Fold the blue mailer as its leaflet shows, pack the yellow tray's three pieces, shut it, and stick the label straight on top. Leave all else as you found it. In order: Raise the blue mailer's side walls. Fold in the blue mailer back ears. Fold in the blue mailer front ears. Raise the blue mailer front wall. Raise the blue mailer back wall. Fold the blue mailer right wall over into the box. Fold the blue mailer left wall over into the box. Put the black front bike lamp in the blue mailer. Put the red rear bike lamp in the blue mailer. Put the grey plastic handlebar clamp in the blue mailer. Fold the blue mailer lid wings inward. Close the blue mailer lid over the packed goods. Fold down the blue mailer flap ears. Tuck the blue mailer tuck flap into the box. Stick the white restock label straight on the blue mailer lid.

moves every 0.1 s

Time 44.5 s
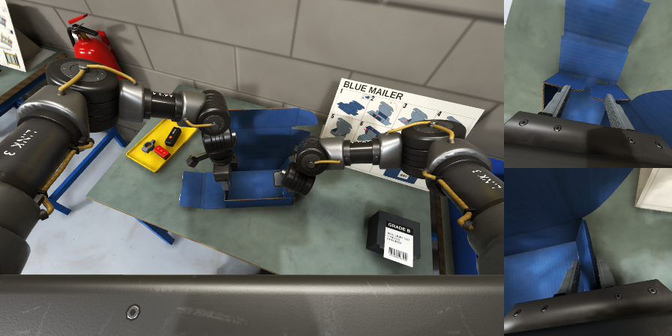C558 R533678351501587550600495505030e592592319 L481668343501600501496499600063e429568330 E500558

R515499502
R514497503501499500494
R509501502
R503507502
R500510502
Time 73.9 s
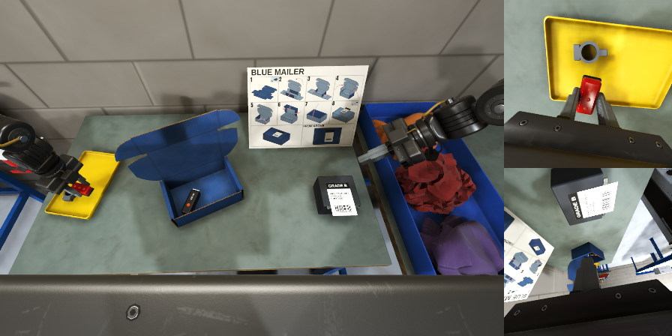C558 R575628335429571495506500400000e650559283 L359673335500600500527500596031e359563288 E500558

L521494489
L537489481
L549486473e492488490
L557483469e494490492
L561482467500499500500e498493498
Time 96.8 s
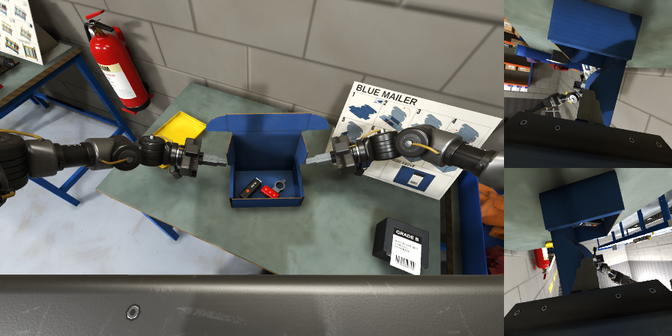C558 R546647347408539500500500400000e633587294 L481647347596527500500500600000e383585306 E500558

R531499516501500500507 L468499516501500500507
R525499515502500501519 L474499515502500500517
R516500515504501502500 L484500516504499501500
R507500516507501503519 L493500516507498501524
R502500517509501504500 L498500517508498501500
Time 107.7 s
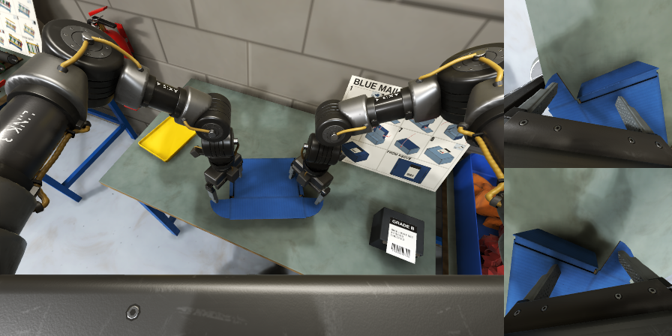C558 R545667333498600500563501422107e594561327 L482665332502600494560504580107e435555332 E500558

L500508497504500500500
R501502500501500499500 L500508499506500500500
R500504500505501499500 L501507500509499501500
R500505499510503500497 L501506499512497501500
R498506499513506501500 L502506499513494500497
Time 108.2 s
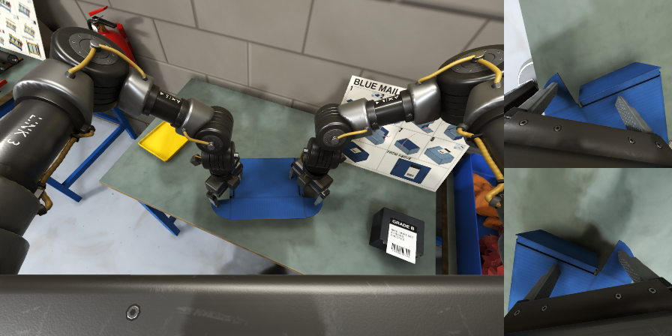C558 R545668333499600507562506422106e595562327 L483668332501600507558494581107e436558331 E500558

R497507498513508501494 L504506498513492499492e503517498
R495506498511511502500 L506506498511489498500
R493505497508513503500 L506505498508487497500
R493504497503514503500e493507501 L507504498504486497500
R494503497499514503506e491502502 L506502497500487498506
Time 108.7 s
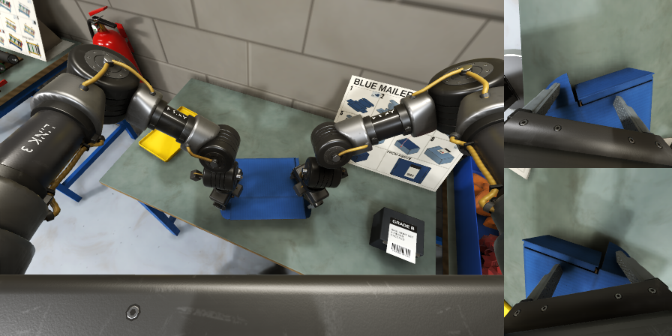C558 R543670332498597524546522414100e594567327 L485669331501597525541477588099e438564331 E500558

R495502496497513502500e493501502 L506501496497487498500
R496501495497511502500 L505501495496489498500
R496502496499507502500 L503502497499493498500
R498503498502503501500 L502502498502497499500
R498503499504501500500 L501503499504499499500
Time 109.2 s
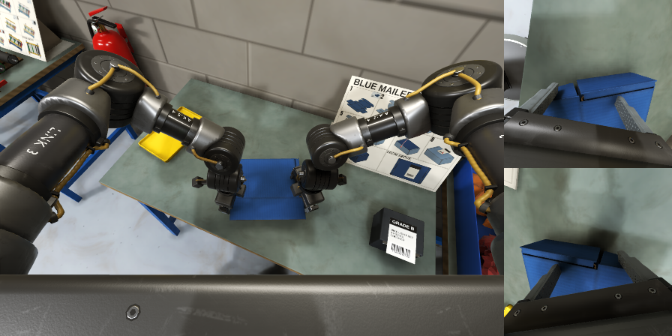C558 R541670330499597524532523408106e592568327 L486670329500597524528477593105e440566330 E500558

R498503500504501500500 L501503499504499500500
R498503500504501501500 L501503500504499500500
R498503500504501501500 L501503500505500500500
R499503500505501499500 L501503500505500501500
R499503500504501498500 L501503500504499502500
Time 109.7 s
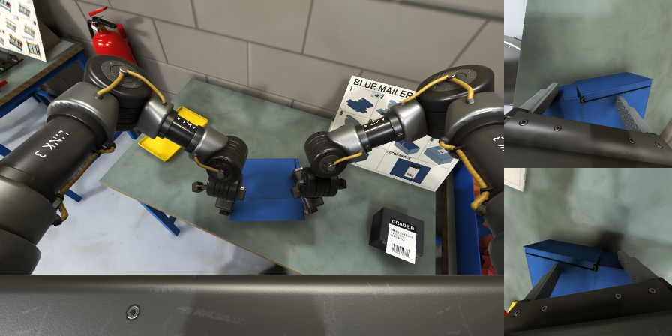C558 R541671331500595532532530410106e590570327 L486671329499594533528469591105e443568330 E500558

R498503501504501497500 L501503501503499503500
R498503501504502498497 L501502501504498503497
R498503501504502499500 L502502501504498502500
R497503501504502500494 L502503501504499500494
R496505502505503502500 L504505502505498498500
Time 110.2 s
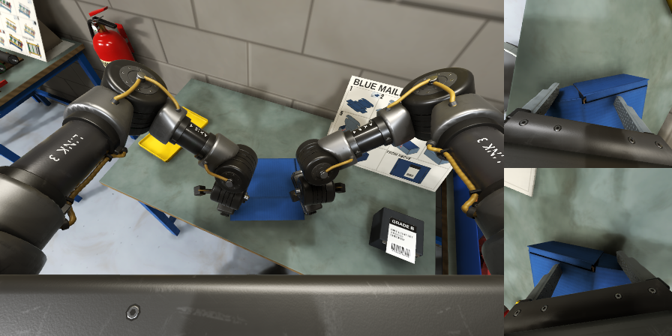C558 R542671331504592539533536412101e585572328 L486671330495592539529464589100e448570329 E500558

R495507504507503503494 L505506503507497497494
R494507505509503504500e499518495 L505507504509497497500
R493508505510503503493e498524494 L506507505509497497493
R493508506510503503500e496524493 L506507506509497498500
R493508506508503503500 L507507505508497498500
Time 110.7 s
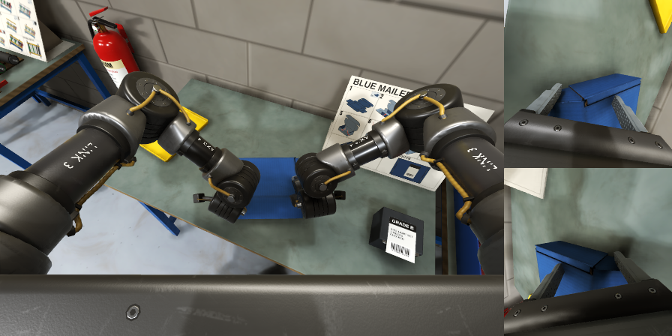C558 R542673333502584554532550420093e585579326 L485673332496584554528449582093e453574328 E500558

R493507505505503503500 L507506504505497498500
R493506503502503502500 L507505503501498498500
R495505503500500501503 L505504502499501499503
R496504503499496499506 L503504502498504501506
R498504503499494497500e506500500 L501503502498506503500
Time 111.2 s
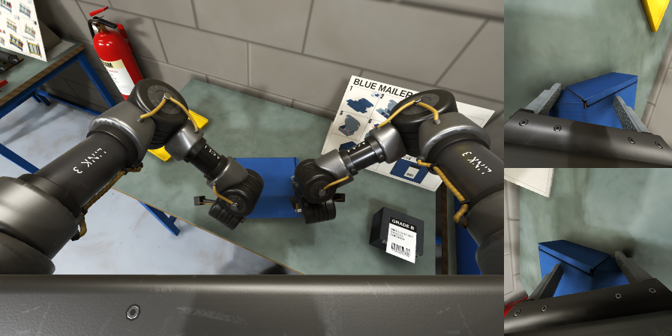C558 R542673334501581558535554424097e585581325 L486673332497581558531445578097e456576326 E500558

R501502502499493496500e511502497 L498501502498507504500
R501500500492495498500 L498499500492505503500e484491505
R501498498485498499505 L499497498485502501504e467488509
R500495497479500500500 L499495497479500499500
R500493497476501501500 L499494497476499498503
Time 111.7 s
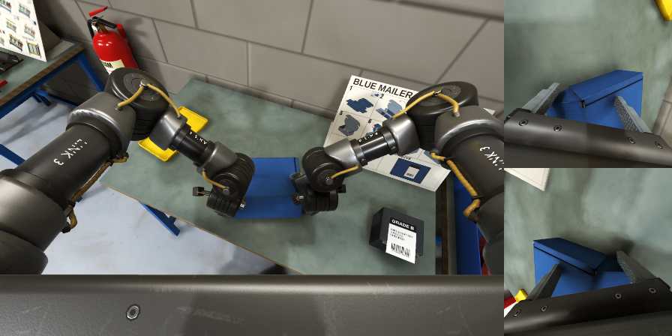C558 R542672333500589545542541419102e591575325 L485672331498590544538460583101e446572329 E500558

R500493496474501501500 L499493497475499498500
R501493495475501501504 L500492496475500498500
R501494495477501500500 L500493496476500498500
R500494497480501500500 L500494497480499498500
R500497498487501500500 L500497498488499499500
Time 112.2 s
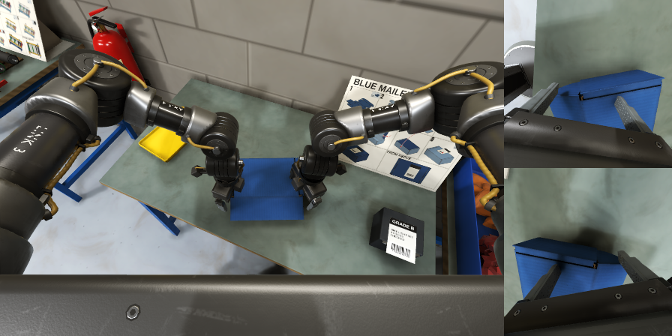C558 R542668331499600507540506409106e595567326 L485668330501600506536494593104e434565330 E500558

L500499499495500500500
L500501499
L500501499500500501503
hold
L500502500500500500500
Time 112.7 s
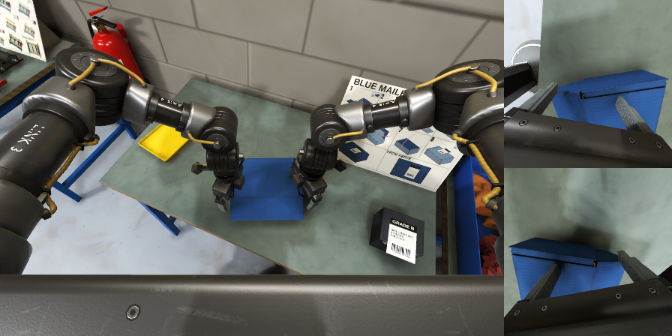C558 R542667331499600502539503408107e595566326 L485667329501600502536497593107e434565330 E500558

hold
hold
R497501498498509500496 L504501499498491500495
R493501498498518500490 L508501499498481500489
R491504498501522500500e492507501 L510503499501477500500
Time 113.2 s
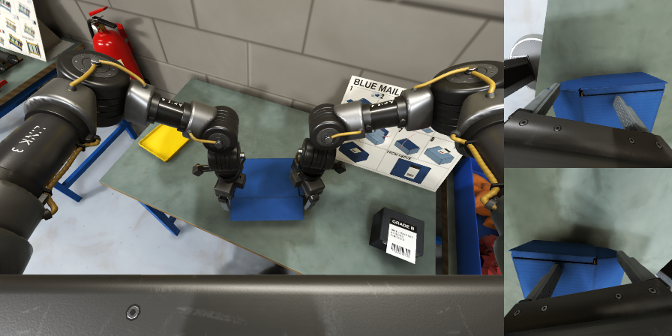C558 R540667330499600501529501404097e594567326 L487667329502600501525498597096e434566330 E500558

R492506499506521501496e493508500 L509506499506479500496
R495509500511514501500 L505508500511486499500
R498510501515506501495 L502510501515494500495e510507499
R500510502516502500500 L500510502516499500500
R499510504516500500494 L500510503515501501494
